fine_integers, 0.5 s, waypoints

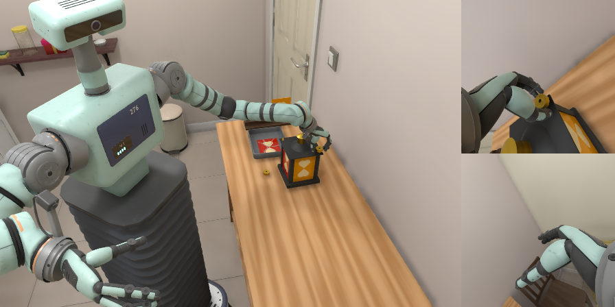R 447 -340 581, 61 74 -27, 77 -63 1, 81, tips 13 -10 103, 18 89 104, 3 90 105. L 466 530 178, 0 0 -100, -71 -71 0, 33, tips 12 -16 105, 20 -62 105, 6 -62 106. Base. Camera 709 -501 1008, -41 65 -63, 87 49 -6
44686,-34031,58139,-19495,-9266,-14875,8060,1259,-1034,10330,1784,8897,10428,338,8962,10529,46582,52955,17781,28971,-12032,17,3337,1235,-1637,10473,2013,-6234,10539,558,-6234,10567,0,0,0

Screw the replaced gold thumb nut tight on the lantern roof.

44725,-34090,58106,-19480,-9273,-14890,8060,1258,-1031,10331,1785,8896,10429,337,8961,10529,46668,53057,17843,31080,4735,-58,3350,1250,-1661,10475,2012,-6239,10536,560,-6227,10571,9,-8,-1
